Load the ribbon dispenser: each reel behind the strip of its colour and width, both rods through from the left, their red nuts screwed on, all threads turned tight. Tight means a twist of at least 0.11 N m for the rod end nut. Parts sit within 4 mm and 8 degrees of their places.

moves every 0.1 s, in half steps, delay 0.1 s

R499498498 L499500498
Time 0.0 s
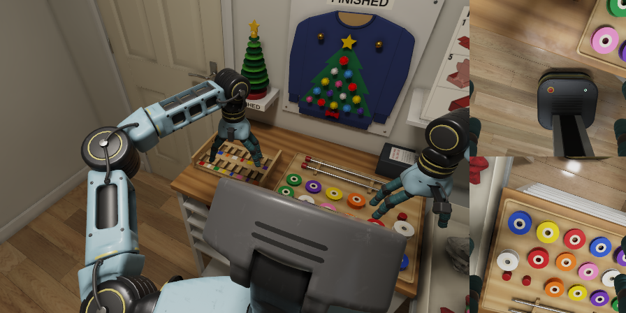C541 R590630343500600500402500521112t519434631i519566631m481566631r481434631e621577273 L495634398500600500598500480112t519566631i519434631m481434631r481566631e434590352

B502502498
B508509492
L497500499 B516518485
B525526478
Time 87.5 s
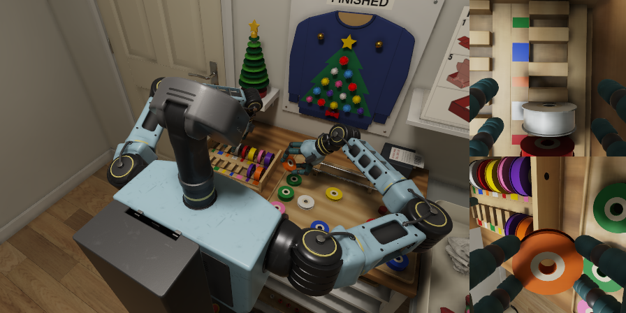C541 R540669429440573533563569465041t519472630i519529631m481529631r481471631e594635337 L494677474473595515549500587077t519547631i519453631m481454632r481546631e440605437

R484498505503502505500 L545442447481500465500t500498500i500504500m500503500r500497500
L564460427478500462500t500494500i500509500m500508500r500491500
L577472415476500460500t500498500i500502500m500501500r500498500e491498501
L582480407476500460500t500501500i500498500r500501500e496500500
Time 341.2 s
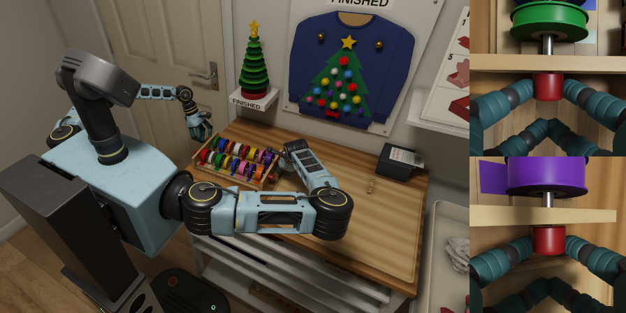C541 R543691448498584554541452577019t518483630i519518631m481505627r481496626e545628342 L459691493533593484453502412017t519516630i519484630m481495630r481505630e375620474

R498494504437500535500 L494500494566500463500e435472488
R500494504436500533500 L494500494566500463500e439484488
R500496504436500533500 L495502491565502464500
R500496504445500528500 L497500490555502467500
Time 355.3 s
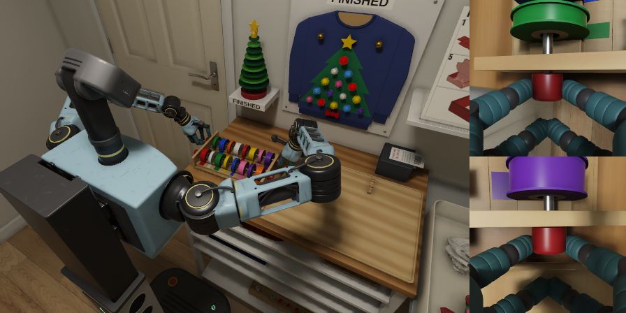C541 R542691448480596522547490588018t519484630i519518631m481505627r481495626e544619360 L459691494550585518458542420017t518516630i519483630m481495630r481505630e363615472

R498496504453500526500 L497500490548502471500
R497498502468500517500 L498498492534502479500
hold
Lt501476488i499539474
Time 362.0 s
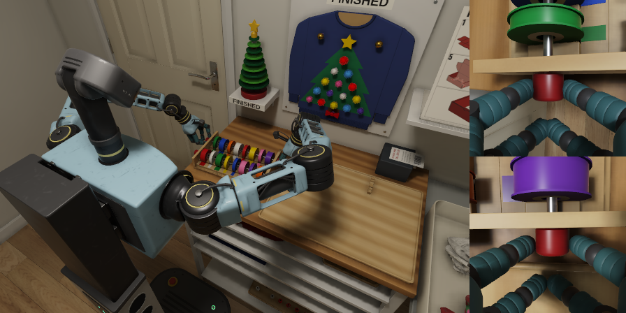C541 R542691448476596513547500588026t519483630i519525631m481508631r481491631e541618368 L459691493547588510456533417017t518517630i519484630m481495630r481505630e363616473

Rt500495501i500503500
Rt500500501i500497500
Ri500493500m500503500
hold
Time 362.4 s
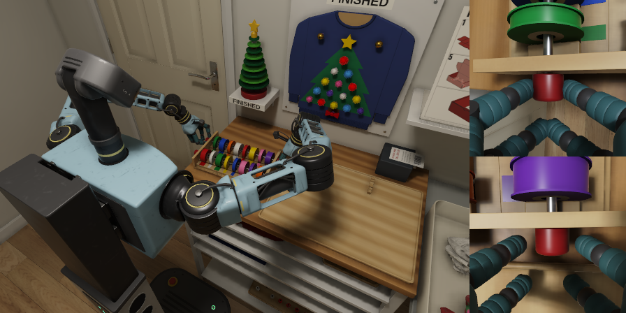C541 R542691448476596513547500588035t519477631i519528631m481521631r481478631e541618368 L459691493547588510456533417017t518517630i519484630m481495630r481505630e363616473

Ri500496500
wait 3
Ri500499500
hold
L500498496
hold
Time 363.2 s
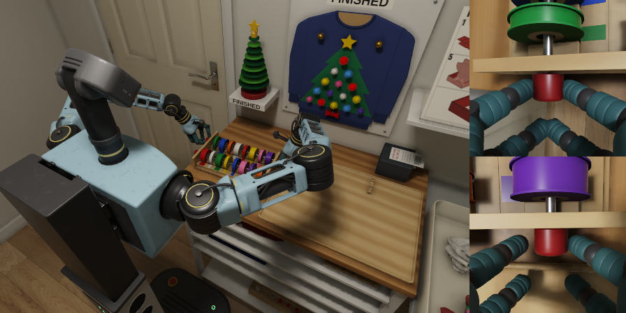C541 R542691448476596513547500588030t519477631i519523631m481522631r481478631e541618368 L459691493547588510456533417017t518517630i519484630m481495630r481505630e363616473

hold
hold
R500498500 L499498498489500504500t500473486i501540473m500536470r500464470
R499498503500498500500 L498498501477498512500t500472486i501541472m500537469r500463469
L499500503459498522500i501541471m500537468r500463468
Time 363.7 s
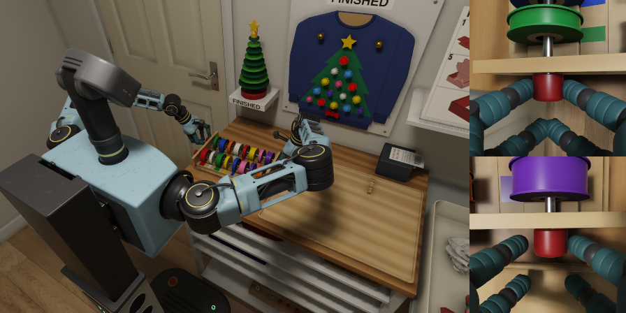C541 R542691449476596513547500588029t519477631i519523631m481522631r481478631e541618368 L459691493546588508456531416017t518516630i519484630m481495630r481505630e363616473

L499500503445498528500t500472485i501541471
L501498502433500533500i501541471
Rt500506500i500495500m500494500r500505500 L503496501433500533500
L503496501442500528500
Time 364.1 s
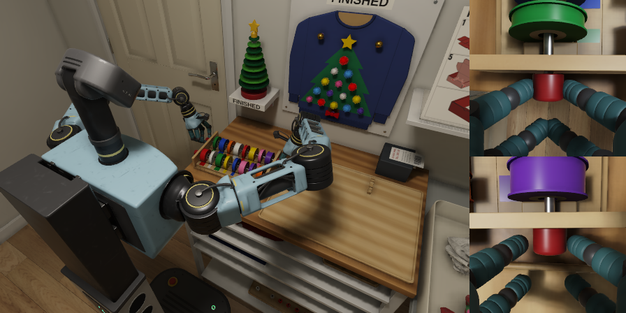C541 R542691449476596512546500589029t519477631i519523631m481522631r481478631e541619369 L459691493532593483454500411016t518516630i519484630m481495630r481505630e373619474

Rt500506500i500495500r500505500 L503496498455500522500
Rt500500499i500500499m500494500r500505500 L501498497473500514500
Rm500495500r500505500
Rt500499500i500499500m500494500r500505500
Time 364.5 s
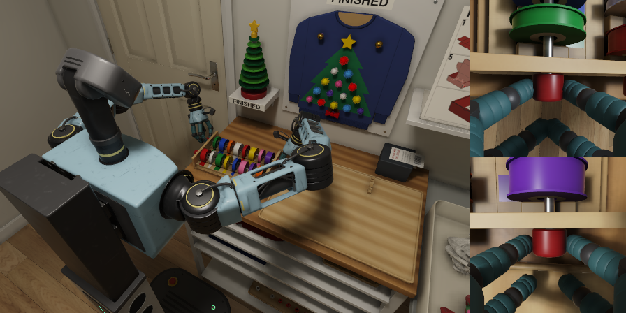C541 R542691449476596512546500589023t519482631i519521632m481516631r481483631e541619369 L459691493519588456456468416016t518516630i519484630m481495630r481505630e387625473

Ri500499500m500494500r500505500
Ri500501500m500494500r500505500
Rm500494500r500505500
Rm500495500r500505500
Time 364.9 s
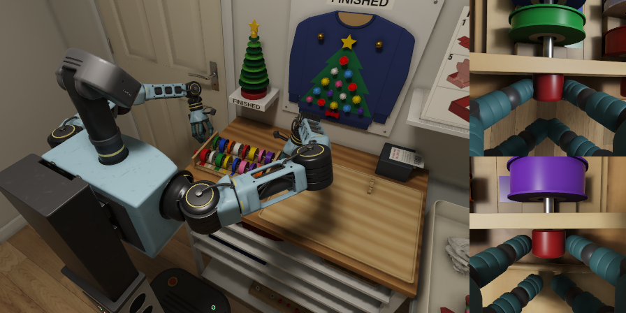C541 R542691449475596512546500589025t519481631i519522631m481508631r481490631e541619369 L459691493518587455457466417016t518516630i519484630m481495630r481505630e388625473

Rr500505500
Rt500512495i500482494m500484491r500516492
Rt500524489i500466484m500469478r500530479
Rt500504498i500494498m500492496r500508496
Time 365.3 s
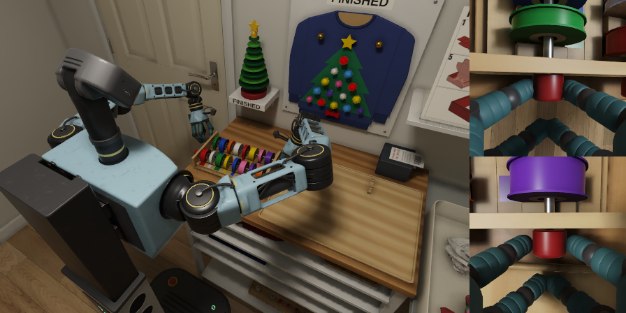C541 R542691449475596512546500589022t519482631i519521631m481505631r481493631e541619369 L459691493518587455457466417016t518516630i519484630m481495630r481505630e388625473

Rt500514494i500477490m500476486r500523486
Rt500524487i500463478m500464471r500536472 L496498498505500497500
Rt500528484i500458473m500460465r500540466 L496498498514500492500
L495498496527500486500
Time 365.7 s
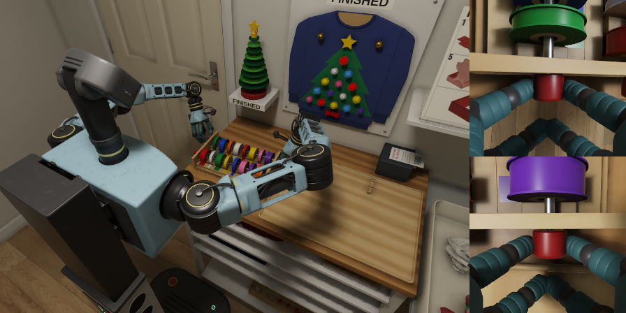C541 R542691449475596512546500589019t519484630i519519630m481504631r481494631e541619369 L459691493519588456457467416016t518516630i519484630m481495630r481505630e388625473

Rt499527486 L495498496541500478500e432468508
L495496496550500475500
L494496494554500470500
L496496493551500472500
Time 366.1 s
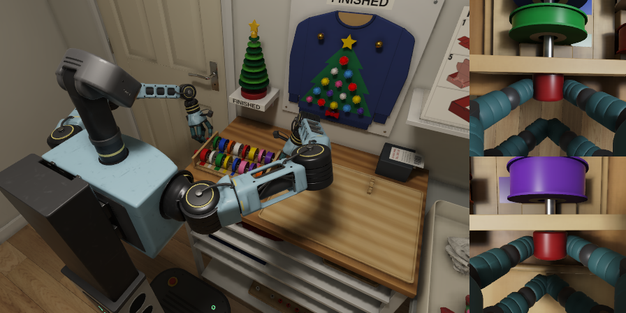C541 R542691449475596512546500589018t519485629i519519630m481504630r481495630e541619369 L459691493528592474454489412016t518516630i519484630m481495630r481505630e377620474

L496496493541500475500
L497496495529500483500
hold
hold
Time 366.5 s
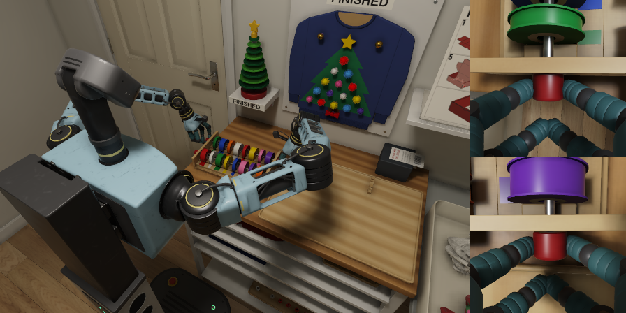C541 R542691449475596512546500589018t518485629i519519630m481504630r481495630e541619369 L459691493541591498455518412016t518516630i519484630m481495630r481505630e367616473

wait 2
Rt500520491i500467482m500468477r500532477
Rt500507498i500488496m500488494r500512494
Rt500499500i500501500m500501500r500499500
Rt500497500i500503500m500503500r500497500
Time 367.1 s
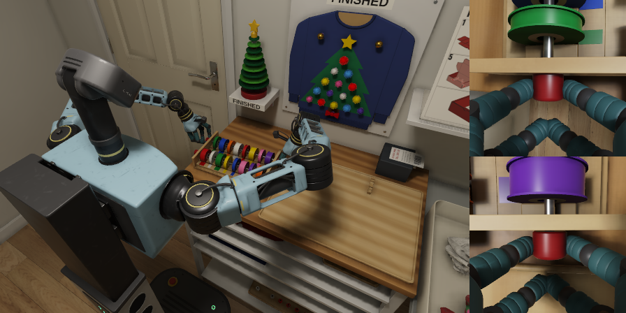C541 R542691449476596512546500589020t518484630i519520630m481505631r481494631e541619369 L459691493542591500455521413016t518516630i519484630m481495630r481505630e366616473

Rt500496500i500505500m500505500r500495500
Rt500492500i500507500m500516500r500486500
Rt500493501
Rt500499501i500501500r500490500
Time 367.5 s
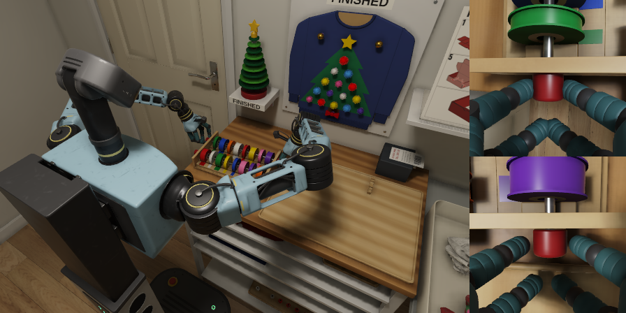C541 R542691449476596512546500589035t518476630i519527631m481517631r481483631e541619369 L459691493542591500455521413016t518516630i519484630m481495630r481505630e366616473

Ri500496501r500495500
hold
hold
Ri500498500
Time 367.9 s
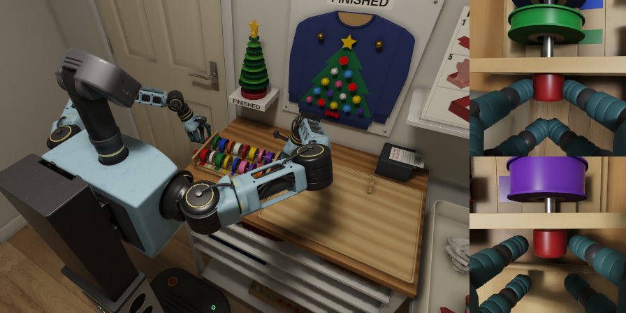C541 R542691449475596512546500589030t518478631i519524631m481522631r481478631e541619369 L459691493542591500455521413016t518516630i519484630m481495630r481505630e366616473

hold
hold
R498498497515500494500t500498500i500501500m500502500r500498500 L499498498491500505500t500473486i500540472m500537469r500464469
R498498497530500484500 L498498501481500511500i500539473m500536470r500464470
R499498494551500472500 L500498500466500518500
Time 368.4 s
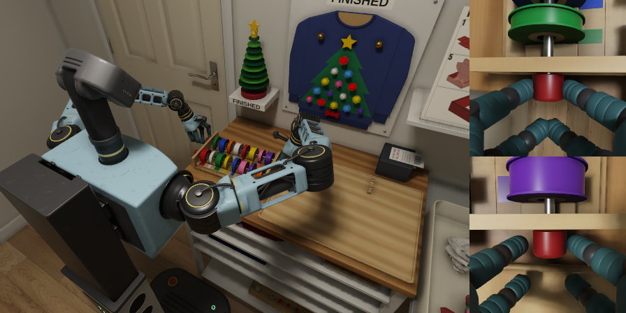C541 R542691449478596516546496589030t518477631i519523631m481523631r481477631e541619368 L459691493541591498455518412016t518516630i519484630m481495630r481505630e366616473

R498500492569500463500 L500498500455500522500t500474487i500539474m500536471r500465471
R497500490580500459500 L501498502446500527500
R493498492583498460500t500506500i500494500m500494500r500506500 L503498501445500528500
R487496494571496467500t500511500r500511500 L502498499453500523500
